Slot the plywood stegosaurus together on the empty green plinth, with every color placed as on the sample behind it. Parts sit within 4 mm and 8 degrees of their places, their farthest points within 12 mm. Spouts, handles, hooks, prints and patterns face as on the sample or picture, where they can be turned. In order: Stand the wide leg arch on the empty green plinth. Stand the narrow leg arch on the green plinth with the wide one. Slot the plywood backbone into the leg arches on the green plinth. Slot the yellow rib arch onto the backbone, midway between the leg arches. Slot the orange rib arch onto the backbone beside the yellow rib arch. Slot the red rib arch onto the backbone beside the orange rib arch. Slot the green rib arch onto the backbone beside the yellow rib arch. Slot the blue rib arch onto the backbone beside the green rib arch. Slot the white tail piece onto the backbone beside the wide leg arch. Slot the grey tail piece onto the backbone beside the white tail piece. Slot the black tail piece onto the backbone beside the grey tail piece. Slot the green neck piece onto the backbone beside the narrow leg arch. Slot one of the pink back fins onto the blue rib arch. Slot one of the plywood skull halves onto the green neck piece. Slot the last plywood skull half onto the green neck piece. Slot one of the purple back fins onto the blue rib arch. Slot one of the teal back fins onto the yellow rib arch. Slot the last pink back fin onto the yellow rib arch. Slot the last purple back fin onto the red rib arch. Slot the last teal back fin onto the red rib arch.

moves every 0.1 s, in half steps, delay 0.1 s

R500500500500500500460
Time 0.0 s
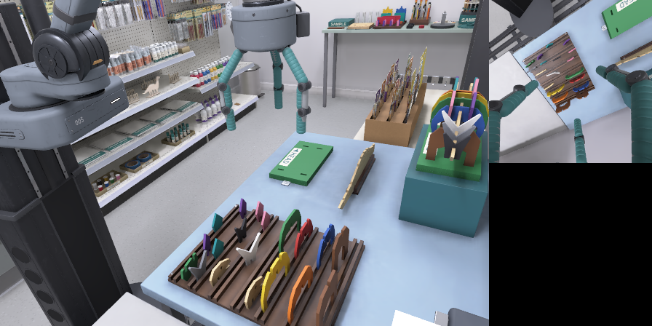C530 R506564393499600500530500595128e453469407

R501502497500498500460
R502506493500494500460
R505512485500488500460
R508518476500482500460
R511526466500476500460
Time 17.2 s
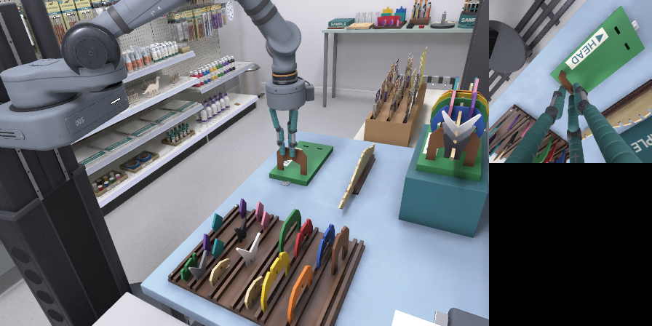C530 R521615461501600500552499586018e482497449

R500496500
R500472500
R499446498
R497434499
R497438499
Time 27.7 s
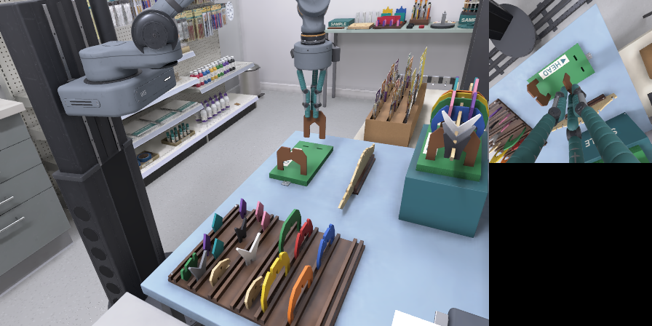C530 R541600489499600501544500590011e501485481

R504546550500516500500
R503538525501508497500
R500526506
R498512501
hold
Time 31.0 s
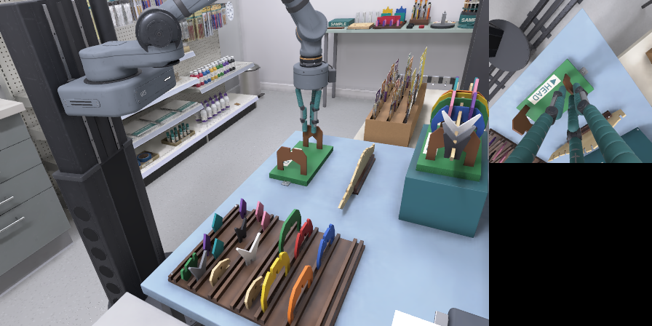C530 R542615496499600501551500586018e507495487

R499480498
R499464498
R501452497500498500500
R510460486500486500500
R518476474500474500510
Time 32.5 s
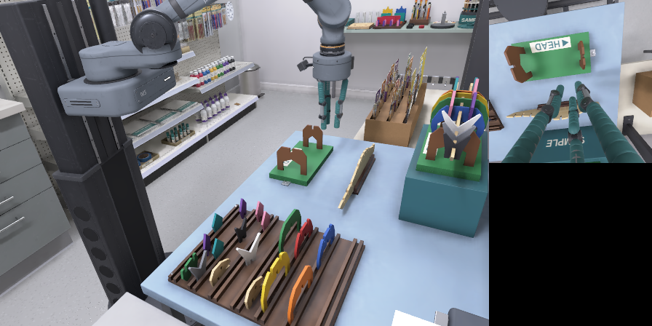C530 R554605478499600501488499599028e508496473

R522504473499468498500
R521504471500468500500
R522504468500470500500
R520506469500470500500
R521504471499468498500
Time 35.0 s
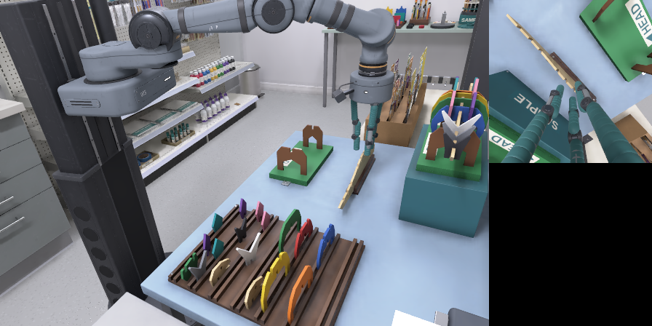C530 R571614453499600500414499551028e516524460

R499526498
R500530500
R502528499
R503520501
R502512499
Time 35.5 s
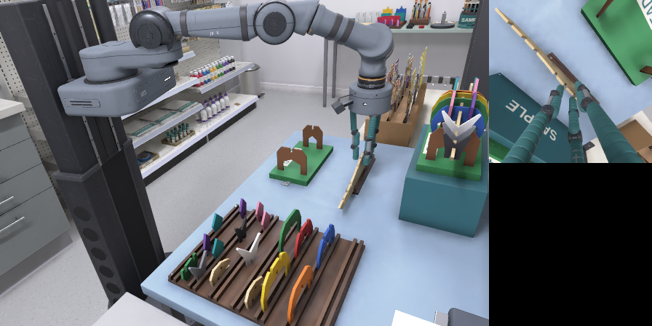C530 R571621453499600500414499552028e516530461

hold
hold
R500500500
R500500500500500500472
hold
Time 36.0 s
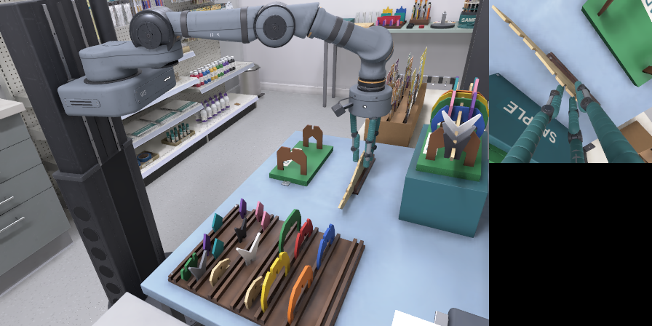C530 R571622453499600500414499552028e516531460

hold
hold
hold
hold
hold
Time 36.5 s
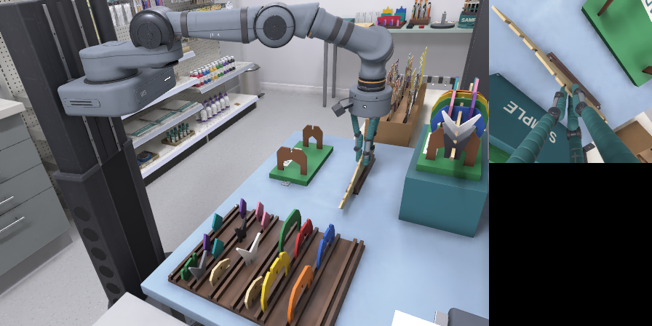C530 R571622453499600500414499552012e516531460

hold
hold
hold
R500490500
R500478500
R500460500
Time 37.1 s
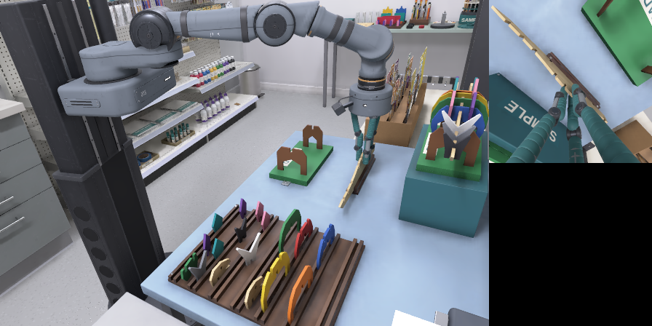C530 R571621453499600500414499552011e516530460

R495448504
R473448519500500500500e483418494
R449452530e471400496
R434452536
R428452542
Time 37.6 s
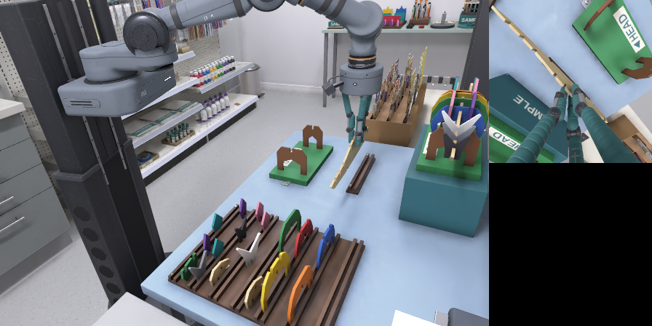C530 R562606458500600499414501552011e510505460

R426454547501500504500
R425454546
R423458546
R420466548
R427484545500500504500
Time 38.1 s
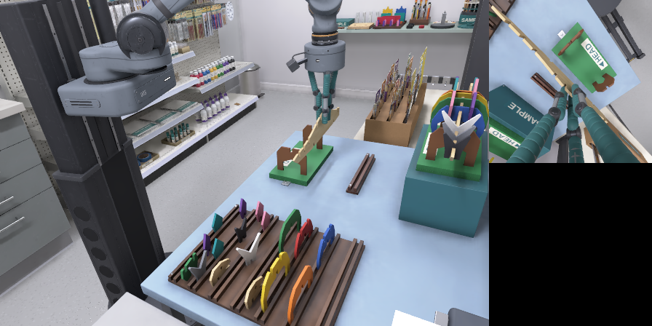C530 R542594471500600500414500552011e495484465

R443508535
R462522523
R483526511501500504500
R495520504
hold
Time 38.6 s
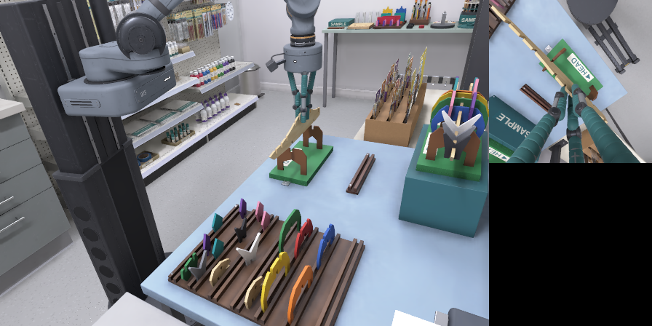C530 R533598477498600500414498552011e493483468

hold
hold
hold
R500504500
R500510500499500498500
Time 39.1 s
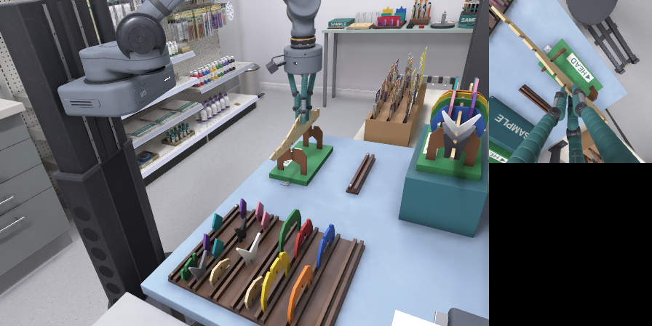C530 R533599477498600500414498551011e493483468

R500514500
R499514498
R499512498
R500512500
hold
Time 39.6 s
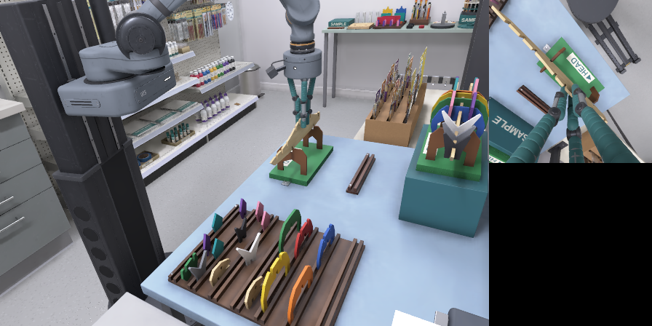C530 R533602477499600500414499551011e494485469

hold
hold
R500504500496500501500
hold
R499506498494500502500
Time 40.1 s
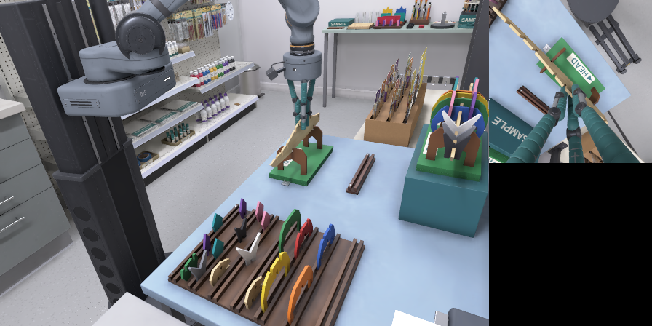C530 R533602477499600499414500552011e494485469

hold
R499506498497500503500
hold
R500506500496500501500
hold
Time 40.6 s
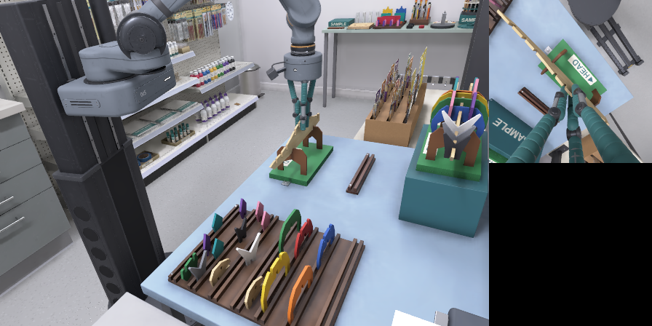C530 R533603476497600496414500552011e495486470

R504504505
R505504507
hold
R503502503504500499500
R503504501
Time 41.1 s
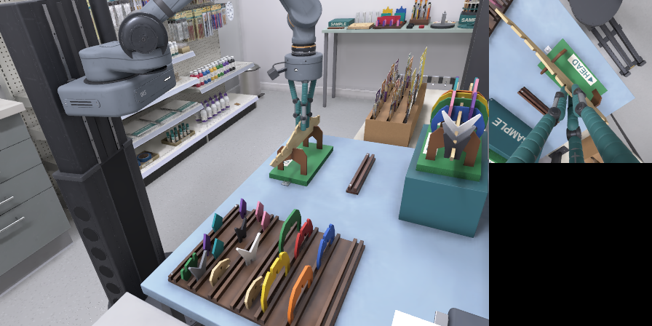C530 R533604477497600495415500552011e496487471

R502504499506500498500
R500506500506500498500
R499506498505500496500
hold
hold
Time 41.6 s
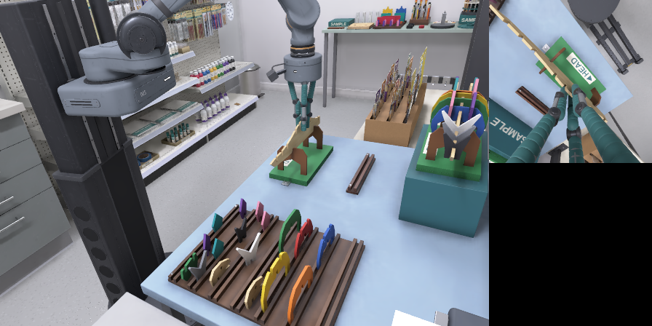C530 R533604477499600498414500552011e495486470

hold
hold
R502504499502500499500
hold
R503502501
R503502501502500499500
hold
R503504501
hold
R503506501
hold
R503508501
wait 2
R502504499
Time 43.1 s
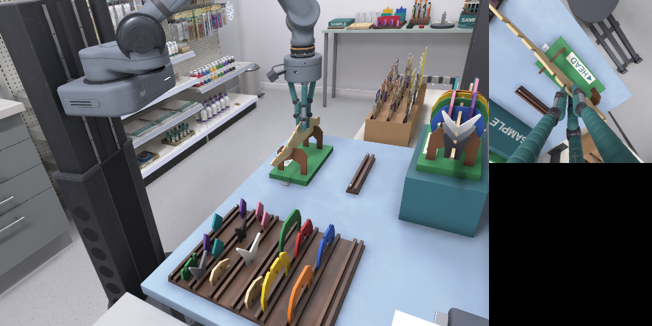C530 R533604477499600499414500552011e496487470

R500504500504500499500
hold
R503502501
R503502503
hold
R503504503
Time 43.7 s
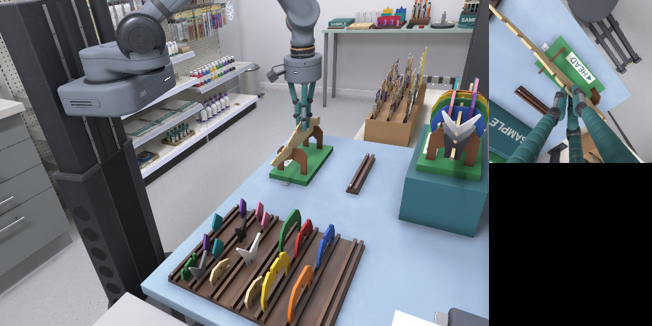C530 R533604477499600500414499552011e495487469

hold
R503506503
R503508503
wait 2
R503504501
R500502500
R503502501501500497500
hold
R503502503
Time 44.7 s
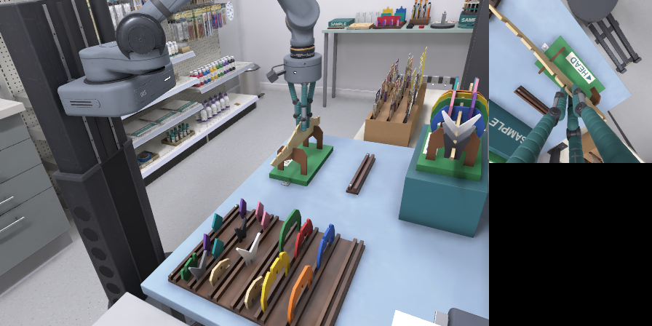C530 R533604477499600500414500552011e495486469

hold
R503504503
hold
R503506503
R503508503
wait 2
R503504503
R503500503
hold
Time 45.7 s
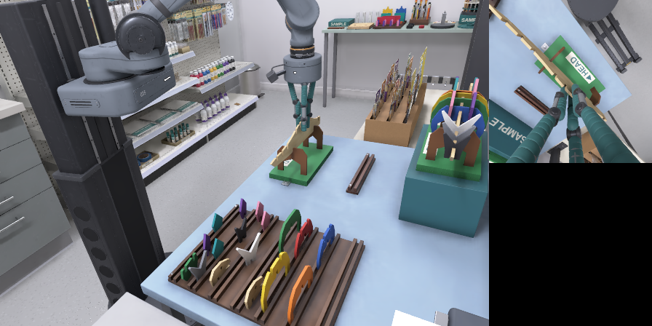C530 R533604478500600500414500552011e495487469

hold
R504500505
R505500507
R505500509
hold
R505500509
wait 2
R506502511
R509502512
R509502514
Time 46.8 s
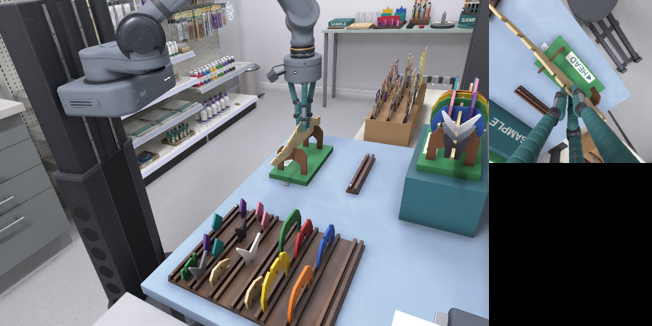C530 R534605478499600499415500552011e496487470

hold
hold
R505504509
R504508505
R503510503
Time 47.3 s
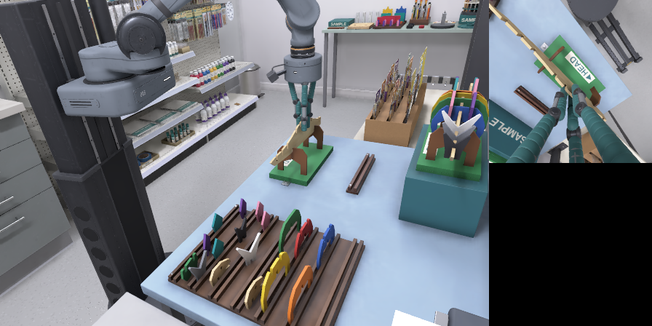C530 R534605478500600499415500552011e496487470

R502514499
hold
hold
hold
R499514498502500499500
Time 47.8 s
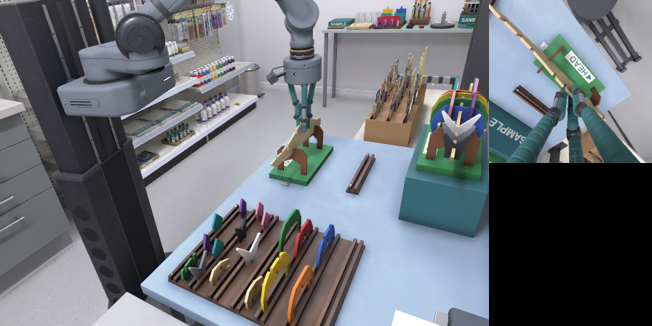C530 R534605478500600500414500552011e496487469

R498516494
R497518493502500499500
R495520493502500499500
R495518493
hold
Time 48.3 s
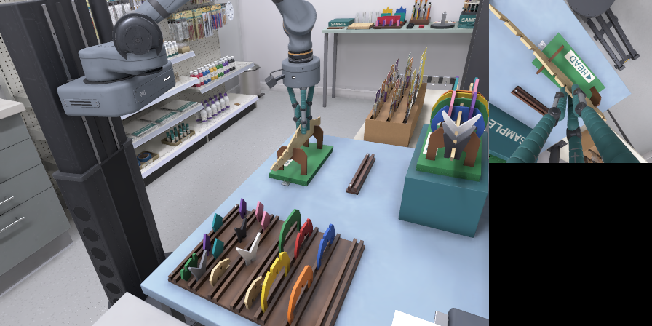C530 R533606477503600503414500552011e495487467

hold
R498518494495500504500
R499518496493500505500
hold
R498516494
R498510494
